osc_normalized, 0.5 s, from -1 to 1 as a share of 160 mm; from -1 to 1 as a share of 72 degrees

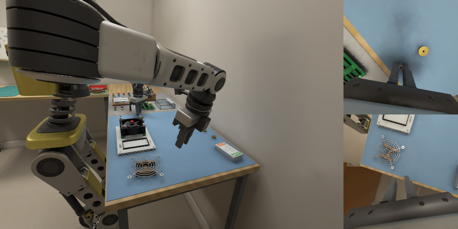R 368 -345 152, -16 25 -95, 86 52 0, 22. L 319 291 14, 0 0 -100, -70 -72 0, 12. Base. Camera 190 -723 399, 32 88 -36, 94 -33 5

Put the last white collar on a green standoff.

[0.000, 0.000, 0.000, 0.000, 0.000, 0.000, 0.61, -0.032, -0.283, 0.242, 0.000, 0.000, 0.000, 0.99, 0.000, 0.000, 0.000]
